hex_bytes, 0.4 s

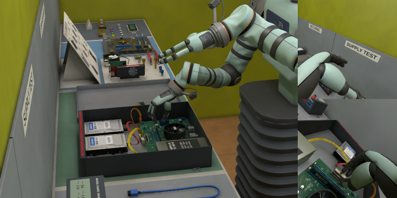R 18 798 1589, -10 99 -1, -98 -10 -15, 13, tips 12 26 104, 18 52 105, 3 52 105. L 44 410 1200, -82 46 35, 41 4 91, 81, tips 13 10 103, 18 -89 104, 3 -89 105. Base. Camera 898, -1 41 91, 100 2 0

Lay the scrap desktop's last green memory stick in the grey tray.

8DD7E68DD8CC7F57F3D51800800800800800800800800800802804802800800800000800800800800800800800800800800800800
